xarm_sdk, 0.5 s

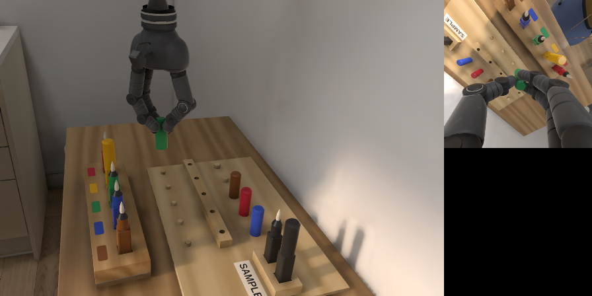R 685 31 202, 2 1 -100, -87 49 -1, 6, tips 0 -15 174, 15 8 174, -15 20 178. Camera 718 -651 517, 11 87 -47, 99 -9 6
arm.set_servo_cartesian([685.3, 31.2, 201.6, -179.4, 0.8, -119.6])
arm.set_gripper_position(33)
arm.move_thumb(0.0, -14.6, 174.5)
arm.move_index(15.2, 7.6, 174.4)
arm.move_middle(-15.2, 19.8, 178.5)

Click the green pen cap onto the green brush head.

arm.set_servo_cartesian([604.2, -15.5, 216.0, -180.0, 0.2, -119.6])
arm.set_gripper_position(0)
arm.move_thumb(0.0, 1.8, 166.6)
arm.move_index(15.2, 6.6, 174.4)
arm.move_middle(-15.2, -2.9, 168.9)
